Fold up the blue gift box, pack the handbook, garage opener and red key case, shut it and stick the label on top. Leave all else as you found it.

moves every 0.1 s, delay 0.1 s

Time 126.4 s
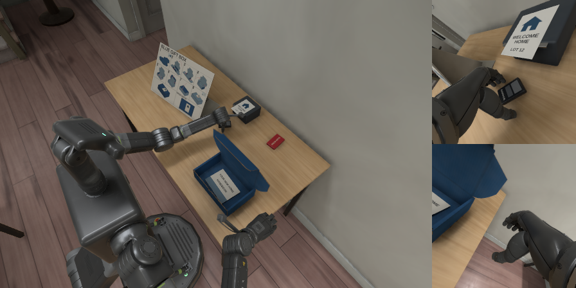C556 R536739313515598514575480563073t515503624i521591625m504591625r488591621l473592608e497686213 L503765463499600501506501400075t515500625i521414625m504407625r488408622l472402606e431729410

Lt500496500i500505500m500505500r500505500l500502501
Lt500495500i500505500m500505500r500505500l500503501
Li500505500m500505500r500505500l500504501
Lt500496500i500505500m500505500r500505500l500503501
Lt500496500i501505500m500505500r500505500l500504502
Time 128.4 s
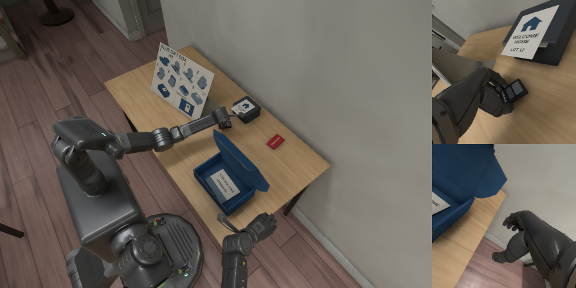C556 R536739313515598514575480563073t515503624i521591625m504591625r488591621l473592608e497686213 L503765463499600501506501400038t516485624i521432625m504432625r488436622l472431610e431729410

L499493500t500486498m500504499
L499484500
L499473500i500509498
L495467498500504499500r500501500
L489468494501509500500
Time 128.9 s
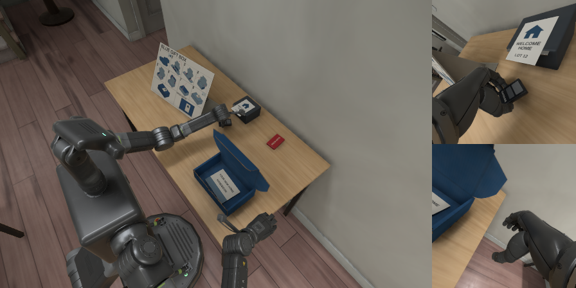C556 R537739313515598514575480563073t515503624i521591625m504591625r488591621l473592608e497686213 L503757463500600501504501400038t515484624i521431626m504431625r487438621l472434610e431727411

L481475490502515501500
L476480486503520501500t501485498m500505499r500499500e468519511
L473484484503522501500t501483497i500511497m500506498e463519512
L473486484503522501500t501481497r501500500
L475487484502522501500t501480496i499512497r501501500
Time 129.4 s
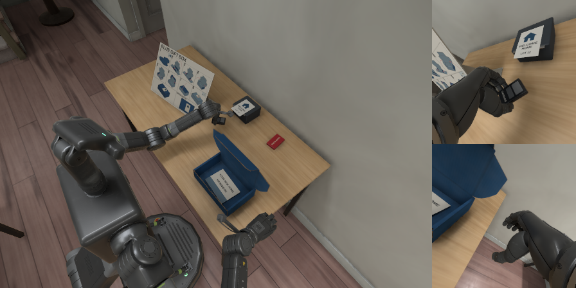C556 R536739313515598514575480563073t515503624i521591625m504591625r488591621l473592608e497686213 L492747456500600507473506404037t515484624i521431625m504432625r487437621l472434610e416736416

L476488485502521502500r500502500
L476488485502521502500r500501500
L477488484503521501500
L480489483503521501500
L482491481502521501500
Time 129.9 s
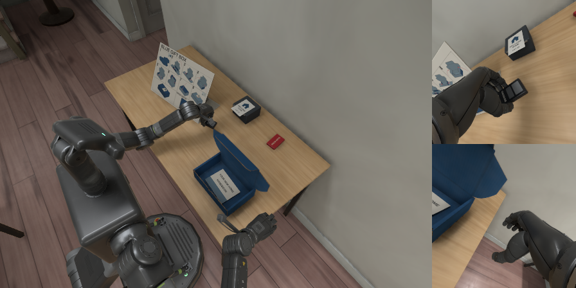C556 R536739313515598514575480563073t515503624i521591625m504591625r488591621l473592608e497686213 L482742449500599511443509418037t515483624i521431625m504432625r487438622l472434610e404739419

L485492480502520501500
L487492478502521501500
L489493476503521501500
L491494475502521501500
L493496473502521501500
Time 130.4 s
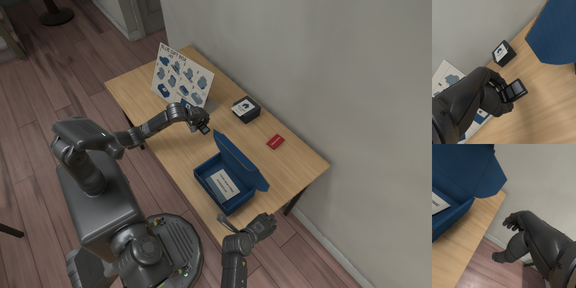C556 R536739313515598514575480563073t515503624i521591625m504591625r488591621l473592608e497686213 L476738439503599515418511443037t515483624i521431625m504432625r487438622l472434610e393740421

L496497472502520501500
L498498470502521501500
L499498470502521501500
L498498470503521501500
L498498470503521501500
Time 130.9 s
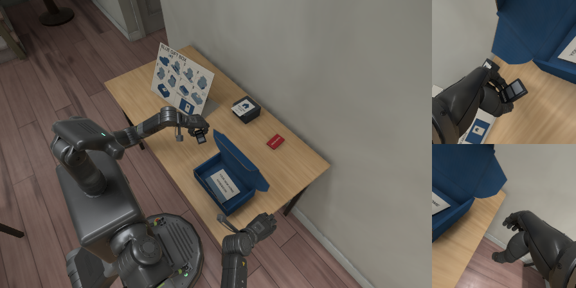C556 R536739313515598514575480563073t515503624i521591625m504591625r488591621l473592608e497686213 L475737423508598518403511480037t515483624i521431625m504432625r487438622l472434610e387740422

L499498471503521501500
L499498470502521501500
L500498469502521501500
L500498468502522501500
L502499469503523501500
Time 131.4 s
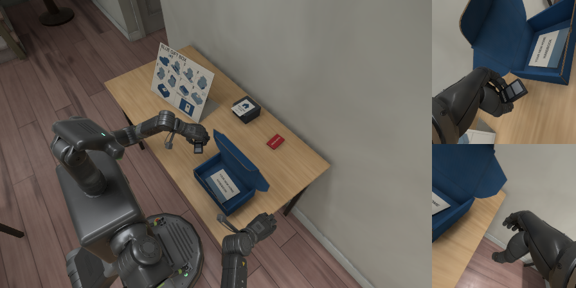C556 R536739313515598514575479563073t515503624i521591625m504591625r488591621l473592608e497686213 L475737409512597520401510512037t515483624i521431625m504432625r487438622l472434610e387739423

L504500470503523501500
L506500472503522501500
L508501475502520501500
L509502477502519501500
L511503479502519501500
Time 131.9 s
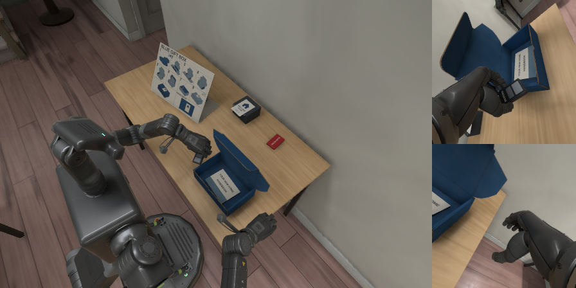C556 R536739313515598514575479563073t515503624i521591625m504591625r488591621l473592608e497686213 L478737395517597519412506548037t515483624i521431625m504432625r487438622l472434610e392738424

L514503479502519501500
L517505478502520501500
L520506477502519501500
L524507477502517501500
L525513480500512502500
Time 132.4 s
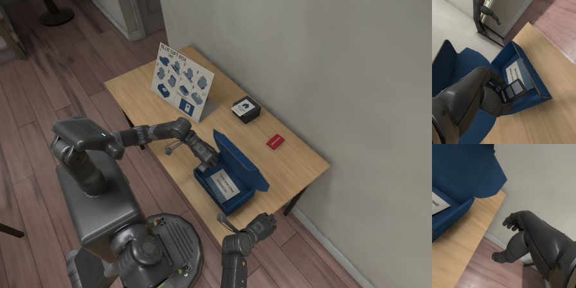C556 R536739313515598514575480563073t515503624i521591625m504591625r488591621l473592608e497686213 L488740383521596517434502575037t515483624i521431625m504432625r487438622l472434610e406736421

L524522485496506505500
L518532492492502510500
L510538498489500513500
L504537502490499513500
L500529503493499509500
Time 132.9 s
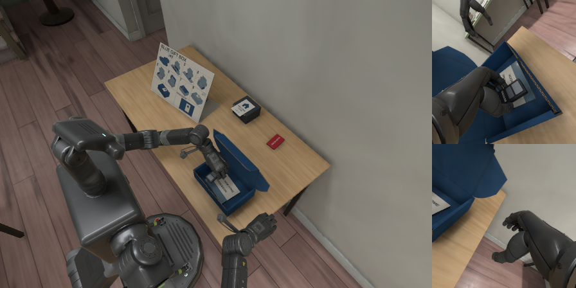C556 R536739313515598514575480563073t515503624i521591625m504591625r488591621l473592608e497686213 L495754378508600505438501579037t515483624i521431625m504432625r487438622l472434610e412737416

L500519501496500505500
L499511500497500502500
L499505500
hold
Li500512497m501507498r500499500
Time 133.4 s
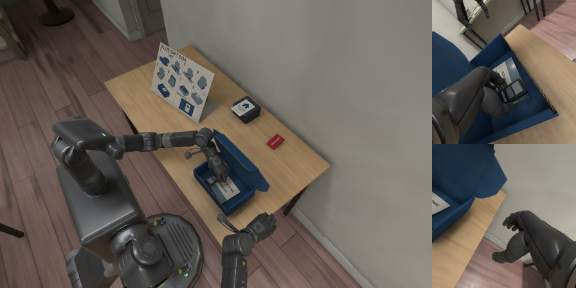C556 R536739313515598514575479563073t515503624i521591625m504591625r488591621l473592608e497686213 L495762378501600499438502578037t515483624i521431625m504432625r487438622l472434610e411739414

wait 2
Lt500490499i500506499m500504499r500501500
Lt501500500i499500500m499500500
Lt500501500i499499500m499499500r500499500l500499500
Lt500501500i500498500m500498500r500498500l500498500
Lt500501500i500498500m500498500r500497500l500497500
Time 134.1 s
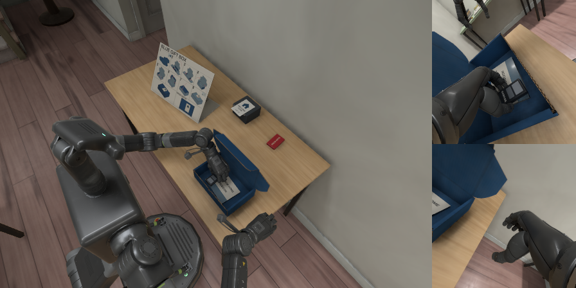C556 R536739313515598514575480563073t515503624i521591625m504591625r488591621l473592608e497686213 L495761378501600499438502578040t515485624i521430626m504431626r487438622l472434610e411739414

Lt500502500i500497500m500497500r500496500l500496500
Lt500507500i500490500m500490500r500489500l500488500
Lt500511500i500485500m500485500r500479500l500479499
Lt500514500i500482500m500482500r500480501l500480499
Lt500516500i500482500m500482500r500478500l501483497
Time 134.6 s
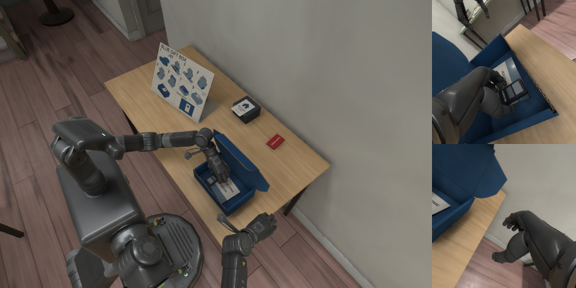C556 R536739313515598514575480563073t515503624i521591625m504591625r488591621l473592608e497686213 L495761378501600499438502578062t515494625i521417626m504417626r487421622l472416610e411739414

Lt500510500r500485499
Lt500503499l500494497
Ll500496498
Lt500499500
L500497501
